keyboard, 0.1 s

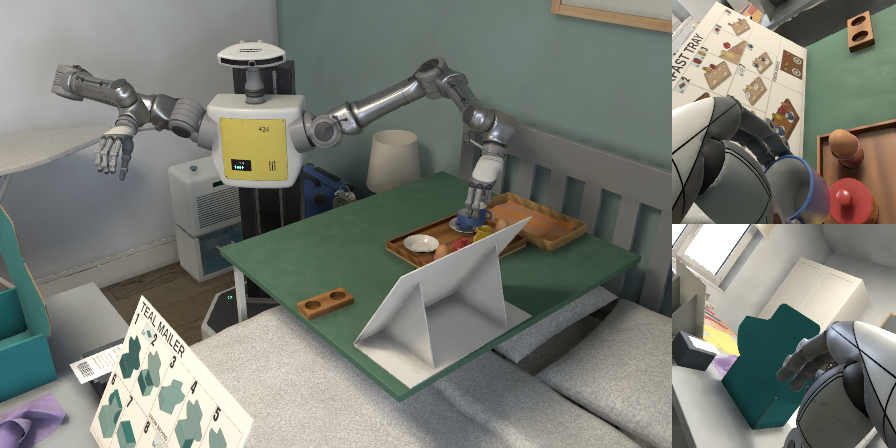R -615 716 1677, -6 81 -58, -10 -58 -81, 69, tips 12 8 134, 25 94 136, 7 93 135, -11 94 131. L 376 807 1607, 1 100 0, 43 0 90, 50, tips 13 -14 134, 26 -81 136, 7 -80 136, -11 -46 60. Base. Camera 978, -1 47 88, 100 1 0

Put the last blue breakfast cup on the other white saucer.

L> a6 r1 w4 e4 x15
